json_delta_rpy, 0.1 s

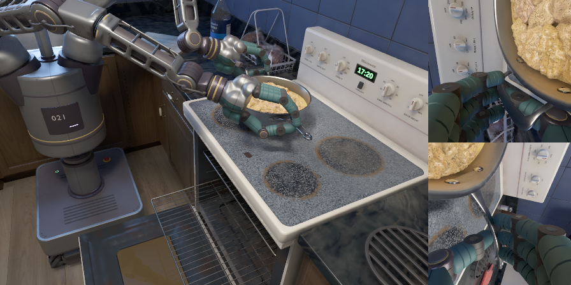R 854 685 748, 58 76 -30, 3 35 94, 6, tips 0 -26 232, 37 2 230, 0 8 233, -37 10 233. L 423 839 737, 8 91 -40, -2 -40 -92, 0, tips 0 16 231, 37 -3 230, 0 -13 233, -37 -2 229. Camera 1507 109 1270, -73 34 -59, 42 91 2

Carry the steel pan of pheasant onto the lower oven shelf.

{"right": {"position": {"x": 0.8, "y": -13.5, "z": 0.3}, "rotation": {"roll": 0.1, "pitch": 0.0, "yaw": -0.2}, "grip": 0.00}, "left": {"position": {"x": 1.5, "y": -12.8, "z": -0.1}}}
